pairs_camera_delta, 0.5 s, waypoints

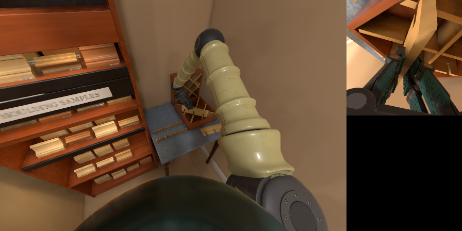R 150 -76 1037, 54 70 46, 35 -69 64, 10. Base. Head -25 46. Camera 1688, 0 -69 -72

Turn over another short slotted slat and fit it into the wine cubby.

position x=+0 y=+11 z=+11 rotation rx=-0.5 ry=-0.7 rz=+0.0 grip=-10 | base forward=+0 left=+0 turn_left=+0.0
